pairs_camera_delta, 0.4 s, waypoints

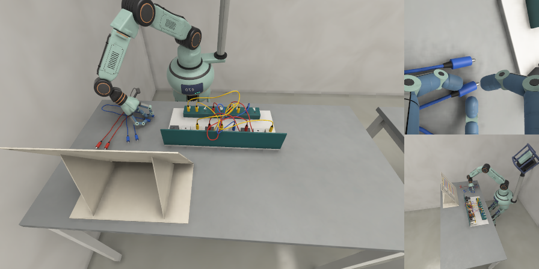R -276 -83 983, 60 50 63, 48 41 -78, 27, tips 0 -21 133, 18 11 133, -19 11 133. Base. Camera 688, -2 -67 -74

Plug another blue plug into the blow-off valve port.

position x=+0 y=+7 z=+4 rotation rx=+0.3 ry=+9.7 rz=+10.7 grip=+1 thumb thumb_x=+0 thumb_y=+0 thumb_z=+0 index index_x=+0 index_y=+0 index_z=+0 middle middle_x=+0 middle_y=+0 middle_z=+0 | base forward=+0 left=+0 turn_left=+0.0
